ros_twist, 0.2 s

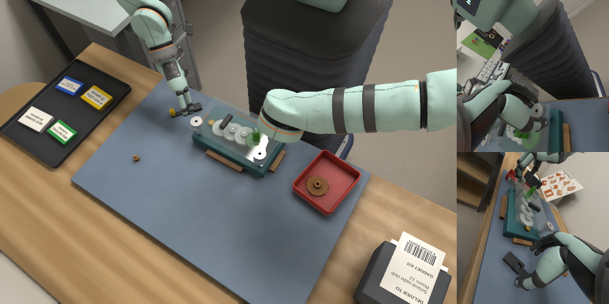R 376 -161 880, 0 0 -100, 62 79 0, 55, tips 12 6 105, 18 73 106, 3 73 105. L 353 89 919, 0 1 -100, 76 65 1, 31, tips 13 -17 105, 18 -60 105, 3 -61 105. Base. Camera 734 285 1558, -37 -34 -86, -55 83 -10

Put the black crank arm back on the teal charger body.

right_twist: {linear: {x: 0.000, y: 0.000, z: 0.000}, angular: {x: 0.00, y: 0.00, z: 0.00}}
right_gripper: {position: 0.055}
right_thumb: {thumb_x: 0.000, thumb_y: 0.000, thumb_z: 0.000}
right_index: {index_x: 0.000, index_y: 0.000, index_z: 0.000}
right_middle: {middle_x: 0.000, middle_y: 0.000, middle_z: 0.000}
left_twist: {linear: {x: 0.002, y: 0.003, z: -0.002}, angular: {x: 0.04, y: 0.00, z: 2.08}}
left_gripper: {position: 0.032}
left_thumb: {thumb_x: -0.006, thumb_y: -0.003, thumb_z: 0.000}
left_index: {index_x: -0.005, index_y: -0.008, index_z: 0.000}
left_middle: {middle_x: 0.000, middle_y: 0.000, middle_z: 0.000}
cmd_vel: {linear: {x: 0.000, y: 0.000}, angular: {z: 0.00}}
